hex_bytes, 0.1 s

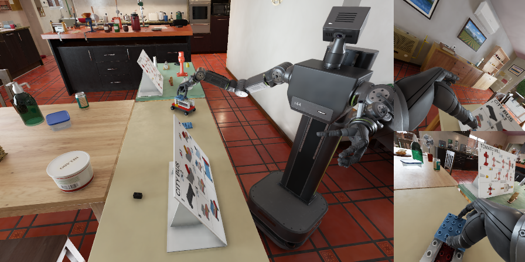R -113 556 1289, -31 88 -36, -77 -1 64, 31, tips 13 9 105, 13 69 106, 5 37 54, -8 36 47, -18 35 43. L 359 330 429, -97 23 -4, -4 -1 100, 81, tips 13 10 103, 18 -89 104, 3 -89 105, -11 -90 102, -24 -88 86. Base. Camera 1425, 0 55 83, 100 1 0

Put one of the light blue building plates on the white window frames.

7F47FE8177EE7F87F4CDD8008008008008008008008007F38008008008008008008008007FA800800800000800800800800800800800800800800800800800800800800800800
